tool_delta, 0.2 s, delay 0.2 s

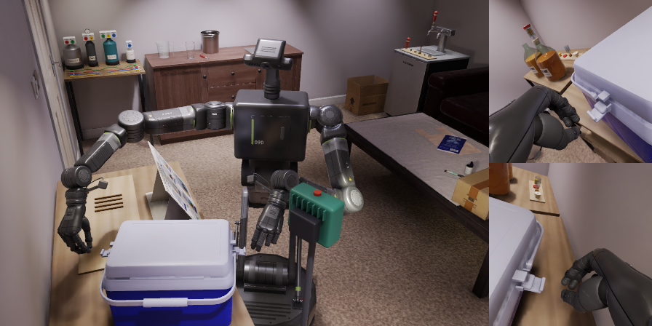R -489 854 982, 25 97 -6, -24 0 -97, 4, tips 15 37 125, 24 56 125, 7 57 125, -10 40 66, -22 40 59. L 42 852 992, -26 96 -11, 23 17 96, 4, tips 15 -37 124, 24 -56 125, 6 -57 125, -10 -40 66, -21 -39 59. Base. Camera 1817, 0 49 87, 100 0 0

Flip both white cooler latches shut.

R501496547500500500500t500500500i500500500m500500500r500500500l501499500 L497507547t500500500i500501500m500500500r500500500l500500500 B500500500
